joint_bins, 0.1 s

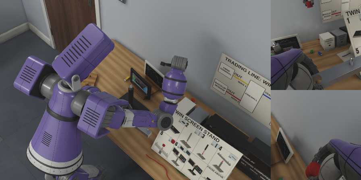R joints 73 39 -8 97 48 -103 3, 561 -317 1101, 0 0 -100, 98 20 0, 30, tips 16 25 124, 23 71 125, 7 70 125, -10 43 56. L joints 56 3 -80 128 2 -100 85, 277 -176 930, -7 -37 -92, -98 19 0, 26, tips 15 -26 124, 21 -68 125, 4 -68 125, -13 -67 122. Torso joints 457. Base. Camera -533 -695 2320, 55 32 -77, 54 -84 3

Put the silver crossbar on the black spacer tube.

129 128 128 128 128 128 128 40 128 128 128 128 128 128 128 128 128 128 128 128 135 130 139 131 140 126 122 31 128 128 128 128 128 128 128 128 128 128 128 128 127 128 128 128
